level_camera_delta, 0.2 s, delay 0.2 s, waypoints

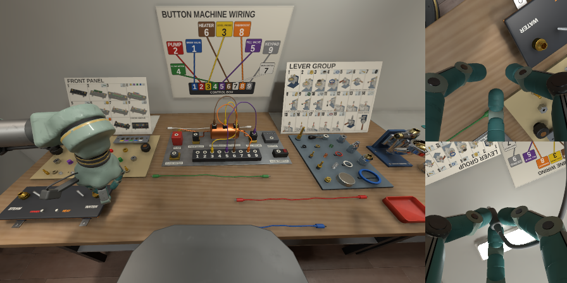R 545 -8 214, -21 36 91, -64 -76 15, 9, tips 0 -14 146, 11 5 146, -10 5 146. L -308 397 223, -30 96 0, -96 -30 0, 25, tips 0 20 147, 17 -10 147, -18 -10 147. Base. Head 0 42. Camera 547, 0 68 74, 100 0 0

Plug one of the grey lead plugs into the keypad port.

R499501501499500500492t500507497i490496495m509495495 L500500500500500499499t500500500i500500500m500500501 B500500499 E499500
